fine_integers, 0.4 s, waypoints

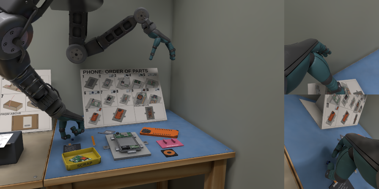R -33 86 13, 4 3 -100, 84 54 5, 8, tips 17 30 106, 18 63 108, 6 43 74, -10 40 66. L 402 220 328, 0 0 -100, -100 0 0, 96, tips 15 12 123, 21 -106 124, 4 -106 125, -13 -107 122. Base. Camera -23 -805 368, 30 93 -20, 95 -30 1
-3253,8641,1313,15009,27313,737,796,1737,3044,10637,1780,6347,10778,610,4334,7422,-996,4032,6580,40186,22028,32843,-22215,22212,5,9600,1504,1199,12308,2112,-10566,12424,399,-10620,12530,-1256,-10690,12154,0,0,0

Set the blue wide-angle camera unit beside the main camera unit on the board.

-3310,8605,-450,14371,27771,665,809,1740,3024,10640,1769,6351,10771,607,4332,7395,-994,4032,6590,40190,22037,32820,-22215,22213,1,9600,1503,1198,12309,2112,-10566,12424,399,-10619,12530,-1256,-10690,12154,3,4,0
